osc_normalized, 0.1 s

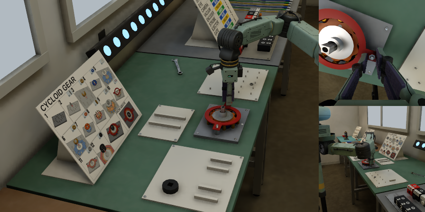R 589 -77 53, 0 0 -100, 5 -100 0, 20. Base. Camera 679 1383 912, 10 -85 -52, -99 -8 -6

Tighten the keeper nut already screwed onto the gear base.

[0.000, 0.000, 0.000, 0.000, 0.000, 0.000, 0.67, 0.000, 0.000, 0.000]
